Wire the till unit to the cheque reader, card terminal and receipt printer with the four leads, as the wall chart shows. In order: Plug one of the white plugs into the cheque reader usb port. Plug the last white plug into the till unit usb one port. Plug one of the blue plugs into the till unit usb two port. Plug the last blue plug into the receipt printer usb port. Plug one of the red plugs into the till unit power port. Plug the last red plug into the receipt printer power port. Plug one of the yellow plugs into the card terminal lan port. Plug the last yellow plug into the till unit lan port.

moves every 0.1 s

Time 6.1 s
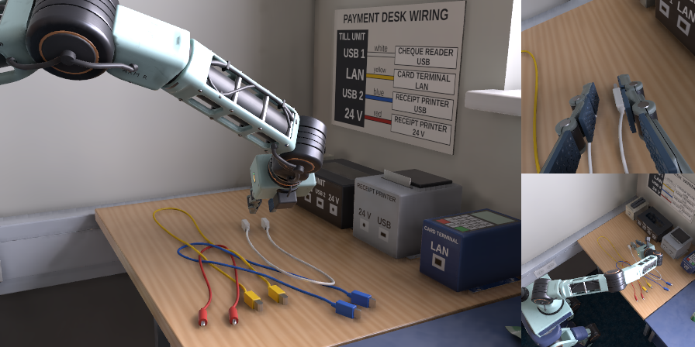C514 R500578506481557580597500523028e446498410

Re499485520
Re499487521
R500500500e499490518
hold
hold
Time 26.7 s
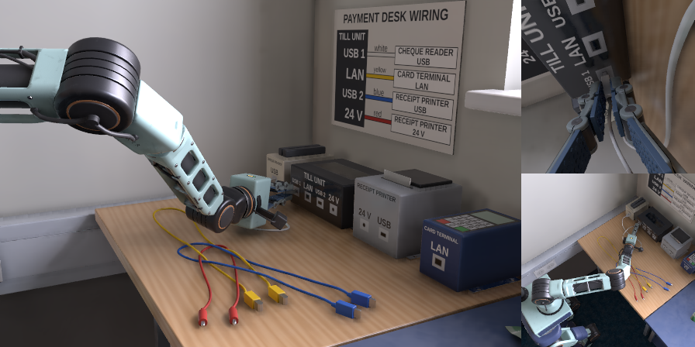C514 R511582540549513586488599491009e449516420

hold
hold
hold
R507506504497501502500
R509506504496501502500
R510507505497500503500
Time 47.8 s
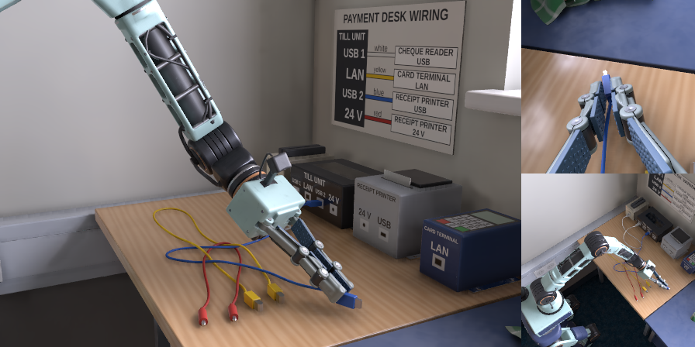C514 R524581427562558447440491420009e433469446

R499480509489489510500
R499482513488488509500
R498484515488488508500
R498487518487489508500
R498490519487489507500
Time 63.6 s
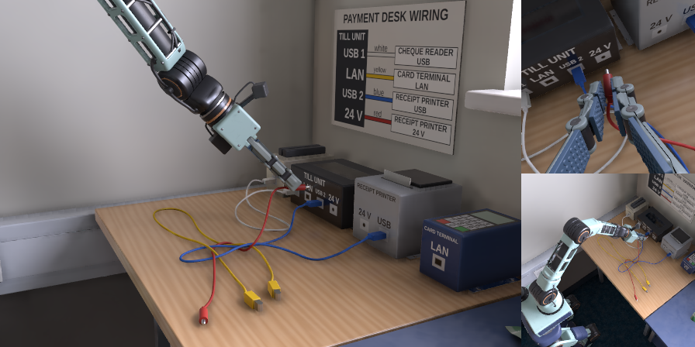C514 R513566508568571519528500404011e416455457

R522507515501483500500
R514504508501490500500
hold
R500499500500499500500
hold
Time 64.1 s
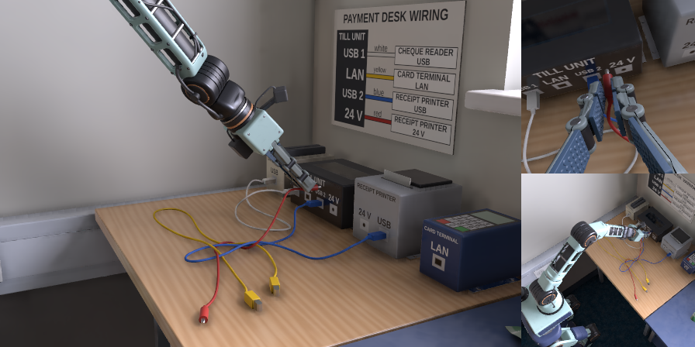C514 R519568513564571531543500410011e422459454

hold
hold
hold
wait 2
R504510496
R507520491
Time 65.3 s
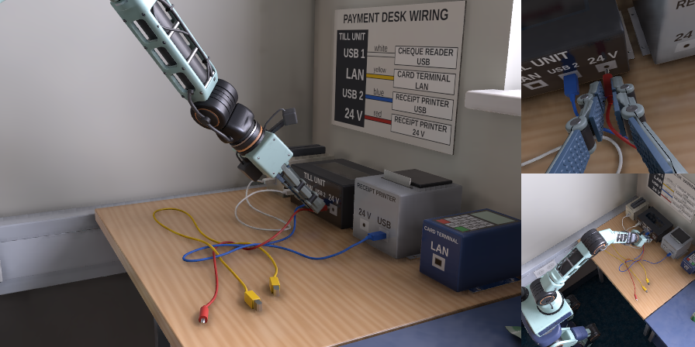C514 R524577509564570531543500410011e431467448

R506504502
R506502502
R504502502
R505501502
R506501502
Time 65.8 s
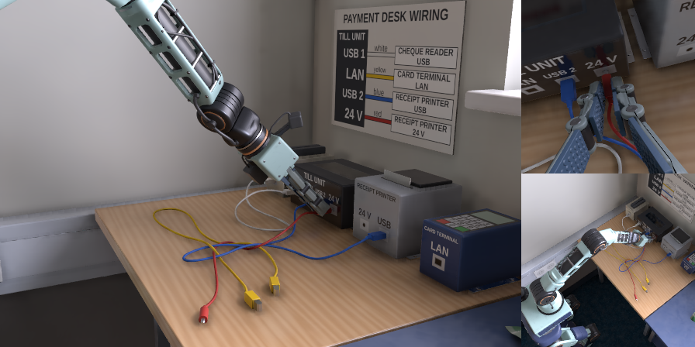C514 R526579510564571531543500410011e431469450

hold
hold
R504499502
R504497502
R506498502
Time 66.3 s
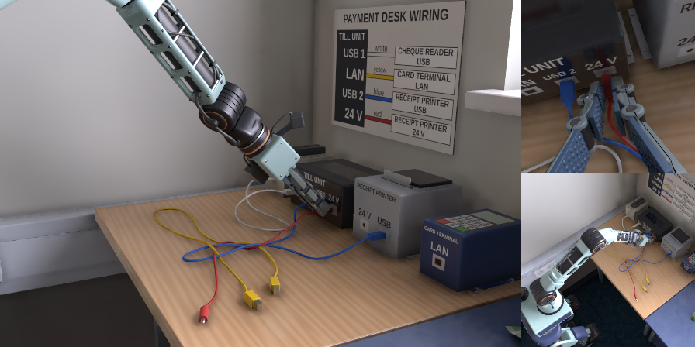C514 R526579510563571530543500410011e431469451

R507499503
hold
hold
R505498500
R504497499
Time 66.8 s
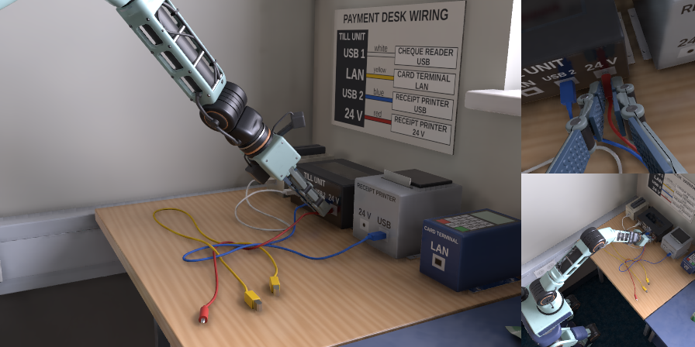C514 R526579510563571531543500410011e431469452

R504499498
R504502498
R503504500
R502504503
R501502505
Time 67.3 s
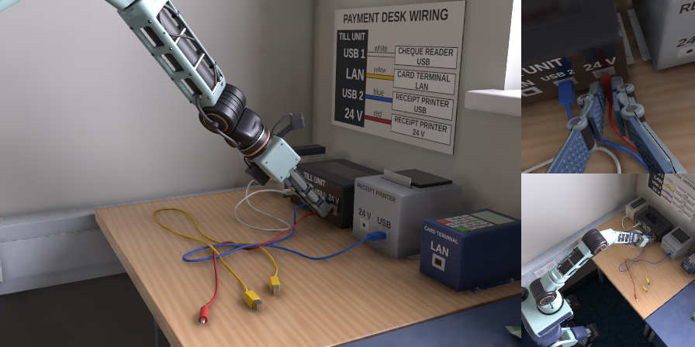C514 R527579510564570531543500410011e432470450

R500500506
R500497506
R501495504
R503497503
R504500501
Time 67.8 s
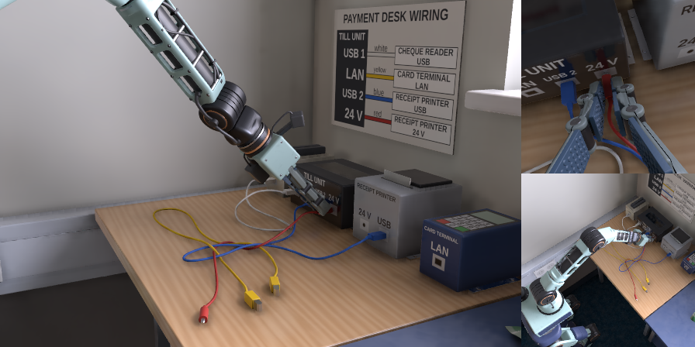C514 R526579510564571530543500410011e430469452

hold
hold
R505500502
R506500503
R509499504
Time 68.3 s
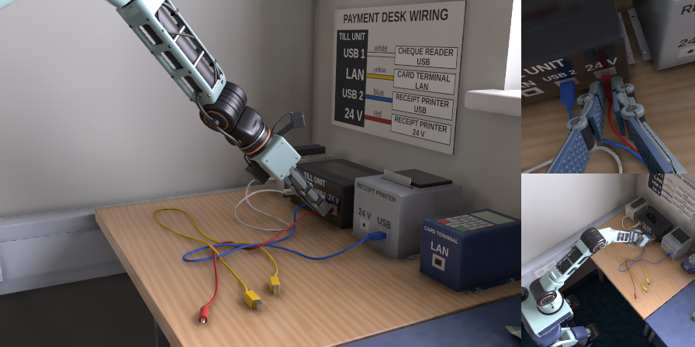C514 R527579510563571530543500410011e431469452

R511498505
R512497506
R512497506
R510498505
R511498505
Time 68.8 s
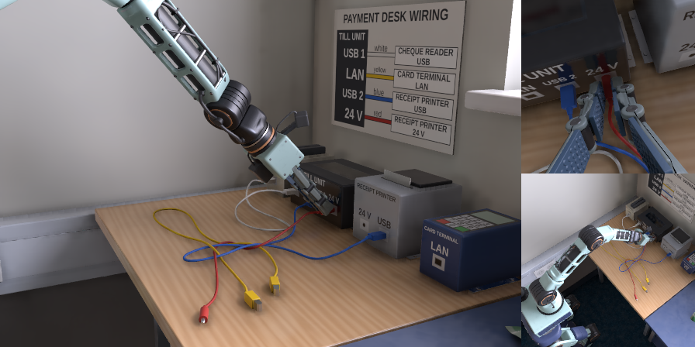C514 R528579511563572530543500410011e429470456

R511498505
R509498504
R503500502
R499501500e508500482
R498501499e506500487
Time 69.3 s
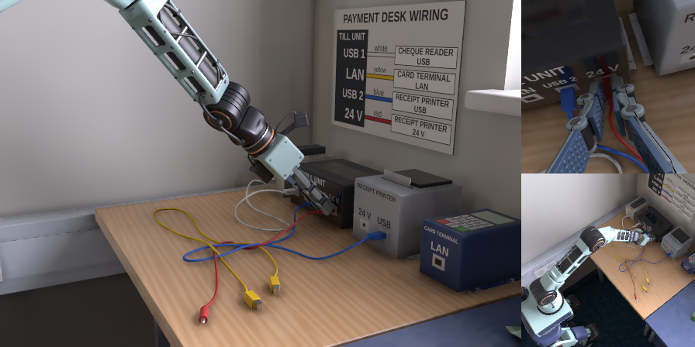C514 R528579511564570530543500410011e431470453

Re502500495
Re500500499
hold
hold
R498501499500500501516
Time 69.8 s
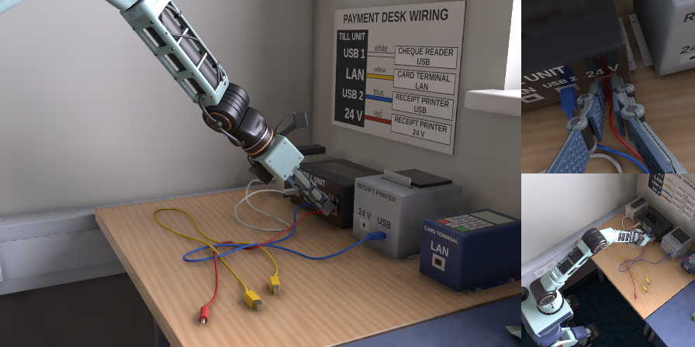C514 R528579511564570531543500410011e432470451

hold
hold
R500499500
R499498500499501500500
R494490497499508500500e486489515
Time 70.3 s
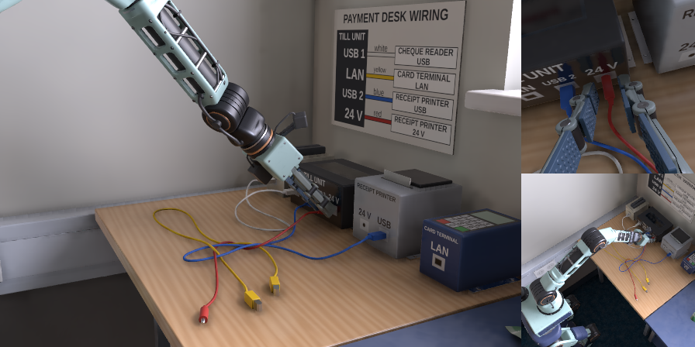C514 R528579510564571530543500409027e431470453

R489482492500515500500e475481525
R485479487500518499500e470479527
R483481483499519499500e473481519
R481486477499519500500
R480488474500519501500
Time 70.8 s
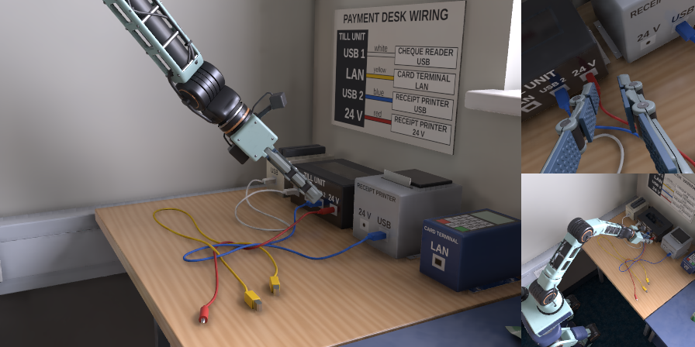C514 R520569503571570509513500401027e418460462

R480490471499520500500
R479491469499520500500
R479493467499519500500
R479495464499519501500
R478496462500519501500
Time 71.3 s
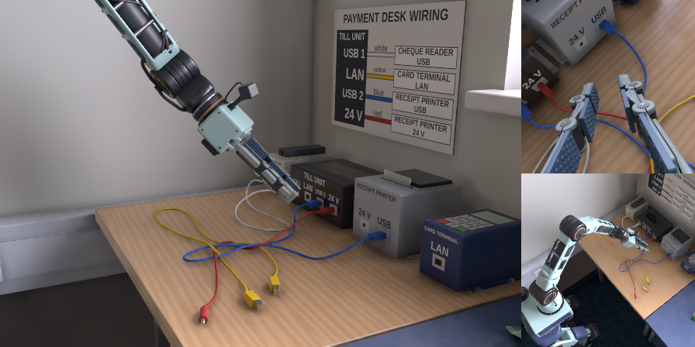C514 R508565486569570484477500403027e411453461

R479496461500519500500
R479498460499519500500
R479499459499520500500
R479500459499520500500
R480500459499519500500
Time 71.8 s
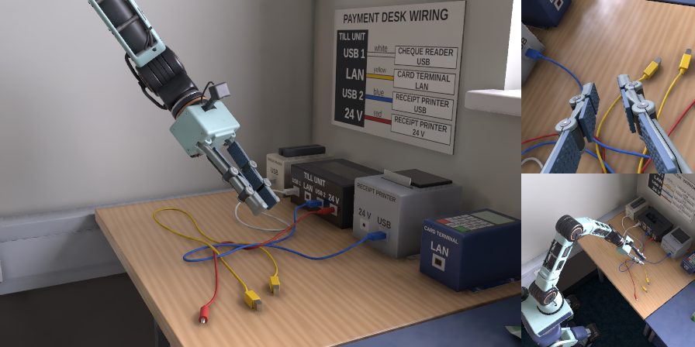C514 R497563464560570461445501416027e408449458

R480501459500519501500
R481502461500519501500
R481504463499519500500
R482505464499519500500
R484506466500519500500
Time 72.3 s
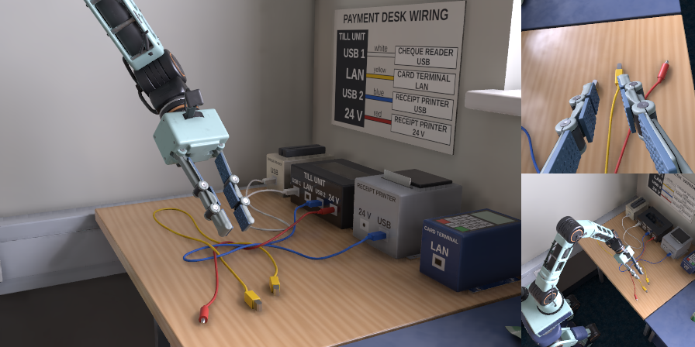C514 R487565445545570445422501438027e409448455

R486507468500519500500
R488508473500519501500
R489510476500519500500e513511502
R491513479499519500500
R493514484499518500500
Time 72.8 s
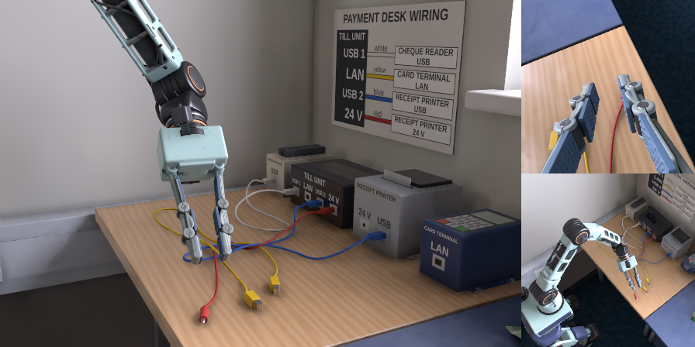C514 R480570428520571432404501473027e416453455

R496517489500518500500
R498517493500517500500
R500511497500510500500
R500504499500503500500
hold
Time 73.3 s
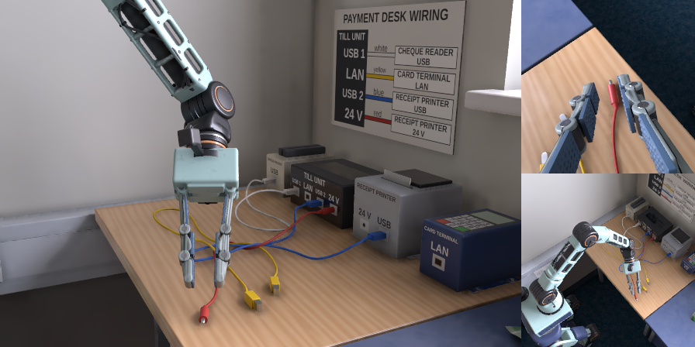C514 R479577425503571429400500496027e423461455

hold
R501508498
R501516497
R501519498
R500516500
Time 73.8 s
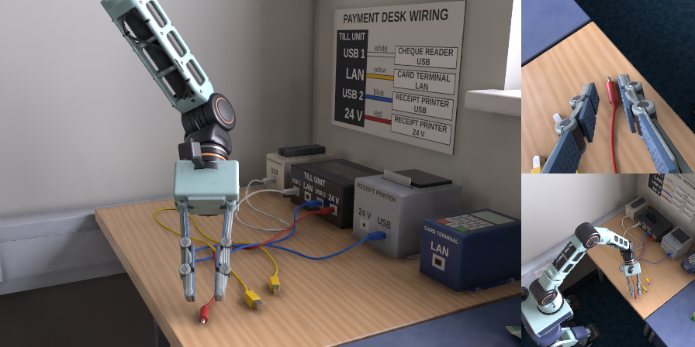C514 R479582424503571429400500496027e426465456

R500512500
R500509500
R500505500
R500502500
hold
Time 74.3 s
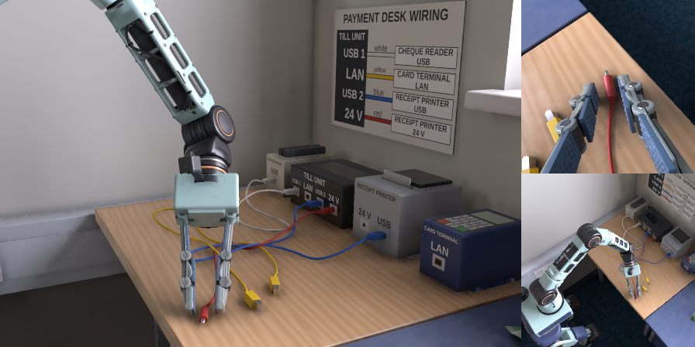C514 R479586424503571429400500496027e427467457

R500501500501500500473
hold
R500501500500500501500
hold
R500500500
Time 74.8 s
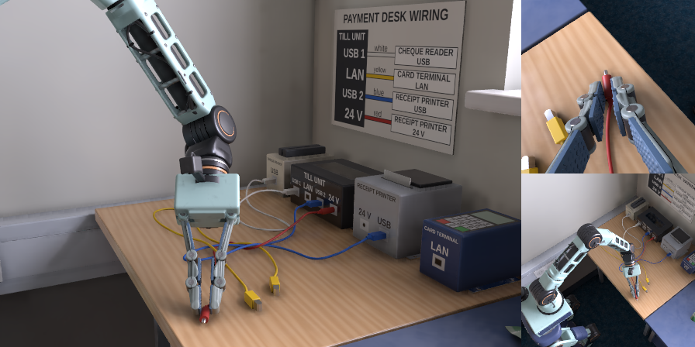C514 R479586424503571429400500496011e428468457

hold
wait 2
R500489502500492500500
R501478504500485500500
R502474507500482499500
R505478510500482500500e476476502
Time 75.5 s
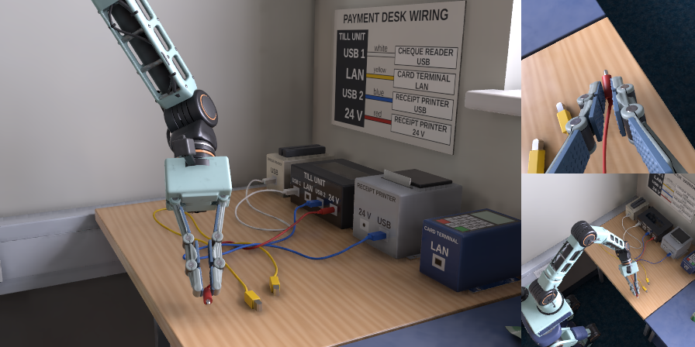C514 R480579426516571431403501477011e421459456

R507482514500482501500
R509484517500482500500
R510486519500482500500
R512488521500481500500
R513490523500481500500
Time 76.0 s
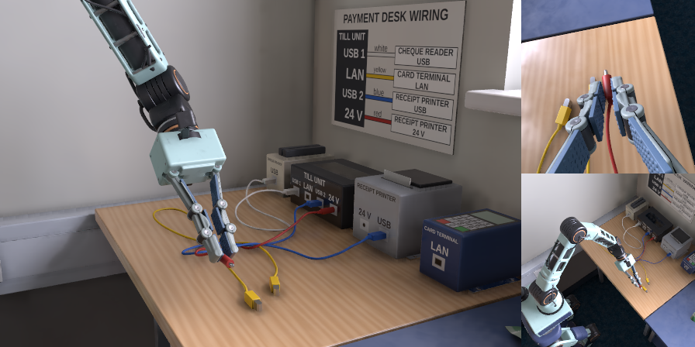C514 R485571435538571441416500445011e411450456

R515490525500481500500
R516492526500482500500
R518493527500482500500
R519494529500481500500
R519495529501481500500
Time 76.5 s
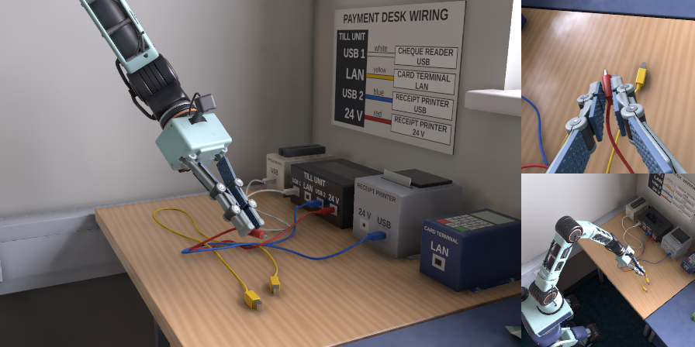C514 R494566450556571458440499420011e407447456

R520496530501482500500
R521496529501482499500
R521497529500481499500
R521498528500481500500
R522499528501481500500
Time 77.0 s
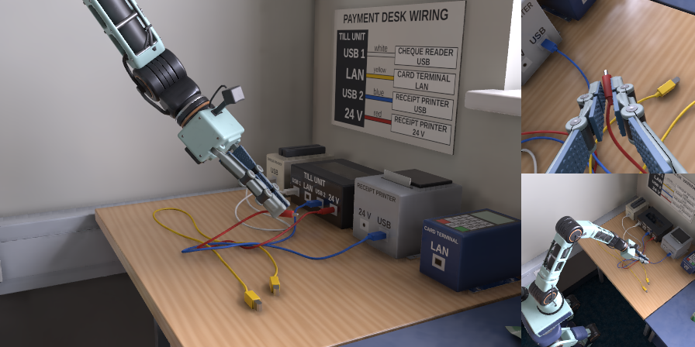C514 R505564466568571480472499404011e408448456

R522499527501481500500
R522500526501482500500
R522501525501482500500
R523501523501481500500
R522502521500481500500
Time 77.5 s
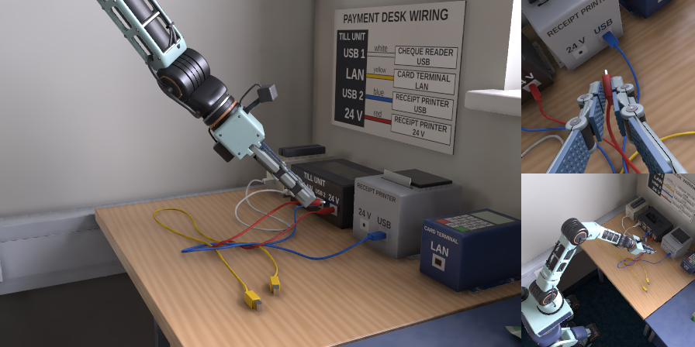C514 R517565480570571505507500400011e414451454

R522503519501481500500
R523505517501481500500
R523505514501481500500
R521506511501483500500
R513503506501490499500
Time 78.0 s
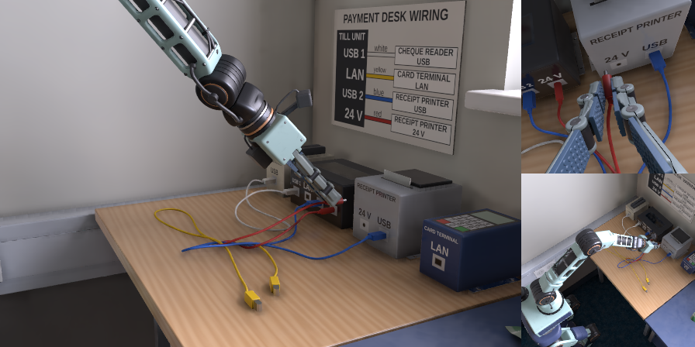C514 R529567489564571528540500408011e426459441

R505501502501496499500
hold
R500500500
hold
R500502498
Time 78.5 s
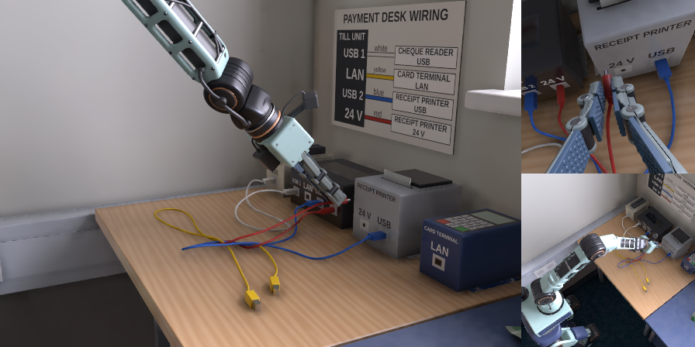C514 R530567489564571531543500410011e428460437

R503511495
R507520492
R509521492501500500500
R508516493
R506511496
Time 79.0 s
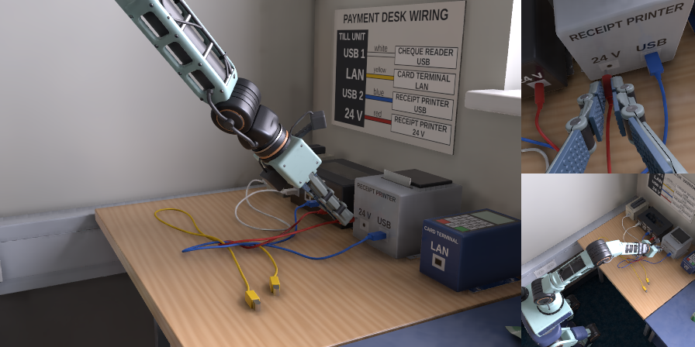C514 R534576486564571531543500410011e434467432

R506507499
R506505501
R506504502
R506503502
R505502502
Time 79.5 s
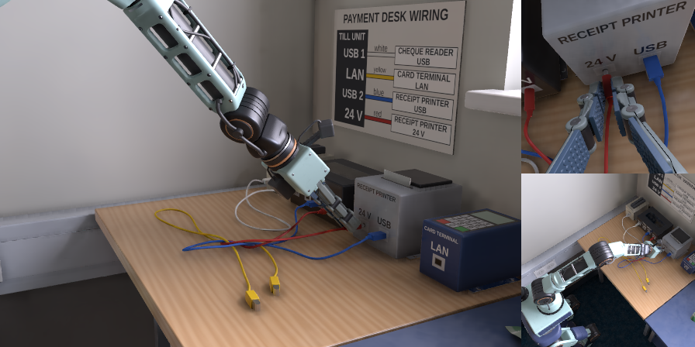C514 R537579486564571531543500410011e436471433

R505501501
R505501502
hold
R504500502
hold
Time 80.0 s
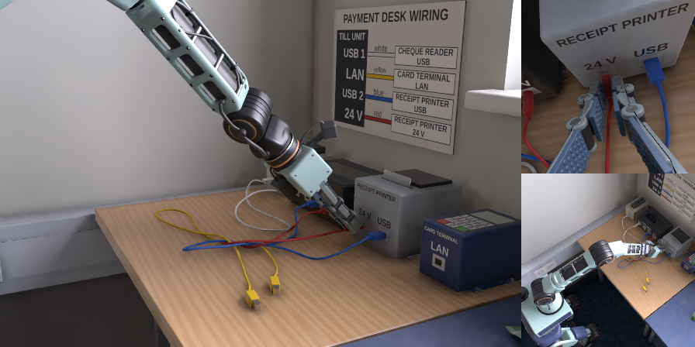C514 R538579486563571531543501410011e436471434

hold
R503499501
R503498501
R505499502
R506499503
hold
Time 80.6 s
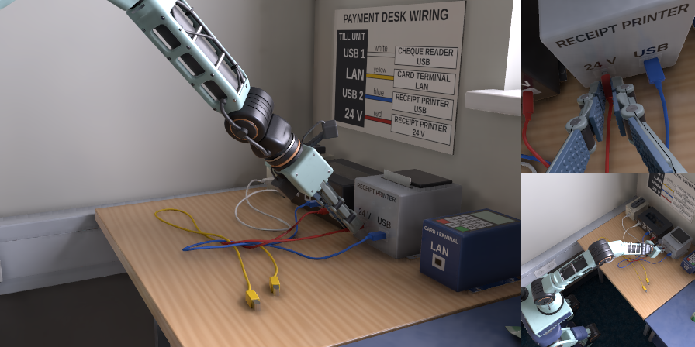C514 R538579486563571531543501410011e436471435

hold
R505498500
R504497499
R504499498
R504502498
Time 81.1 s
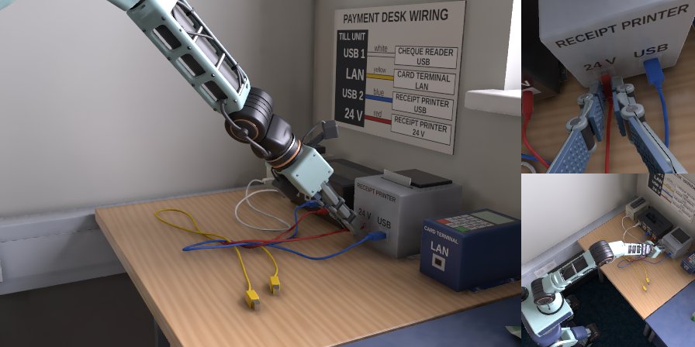C514 R538579486563571531544501410011e437471434

R503504500
R502504502
R501503505
R500500506
R500497505
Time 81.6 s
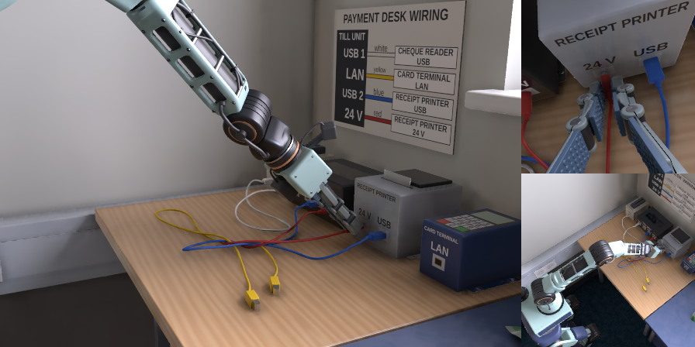C514 R538580487564571530542500409011e437472435

R501496504
R502497502
R504499501
hold
hold
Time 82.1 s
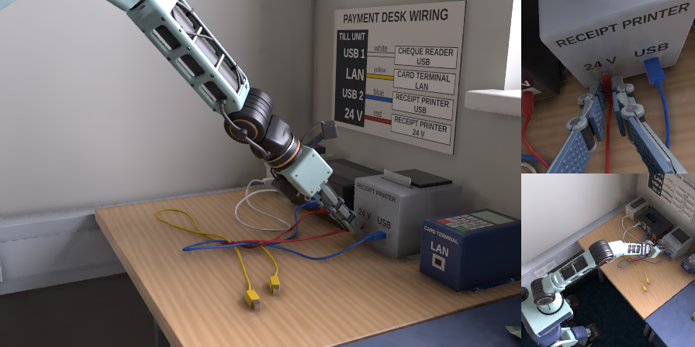C514 R538579487563571531543501410011e436471435

R504499502
R506498503
R508497504
R511497505
R512497506
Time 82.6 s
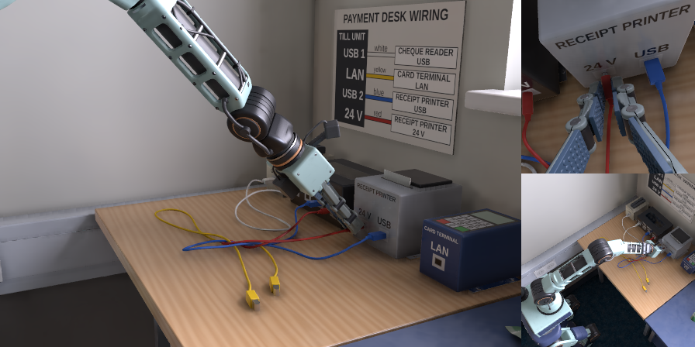C514 R538579487562572531543501410012e436472437

R513496506
R512496505
R511497505
hold
R508498504
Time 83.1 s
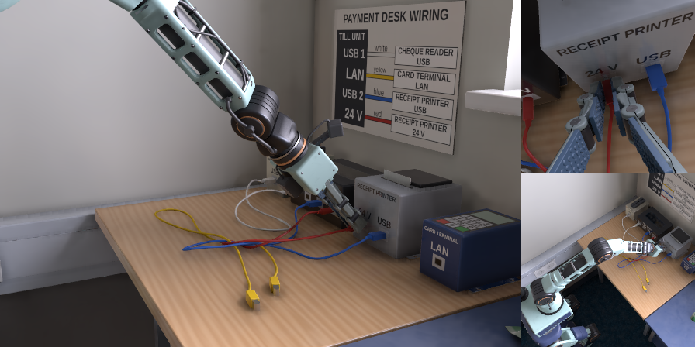C514 R540579487562572531543501410011e436472438

R504499502
R499500500
R498501499
hold
hold
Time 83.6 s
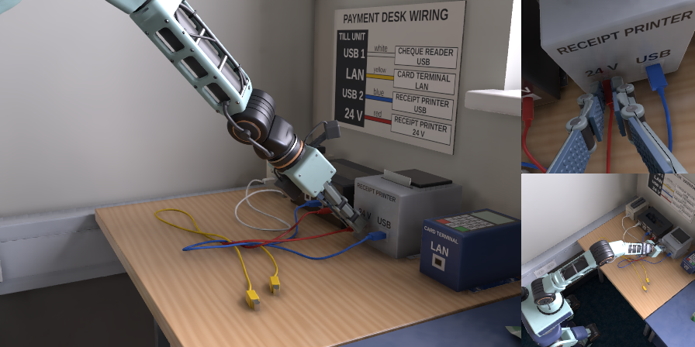C514 R540579487564570531543500410011e437472435

R499500500
R503501502
R508501504
R511502505
R511503505
